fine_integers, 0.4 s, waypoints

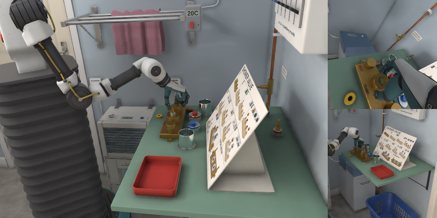R 515 -264 64, 0 1 -100, 100 3 0, 55, tips 15 12 124, 23 82 125, 7 82 126, -10 41 66, -21 39 59. Base. Camera 28 -1309 592, 34 84 -43, 91 -41 -7
51454,-26372,6380,-21804,-22526,-129,5490,1485,1172,12449,2341,8172,12533,655,8153,12564,-971,4053,6551,-2109,3884,5912,0,0,0

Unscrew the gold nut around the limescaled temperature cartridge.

51449,-26372,6224,-29542,-10653,-47,5525,1561,1165,12449,2338,8166,12535,652,8100,12552,-977,4049,6561,-2141,3885,5850,-14,11,1
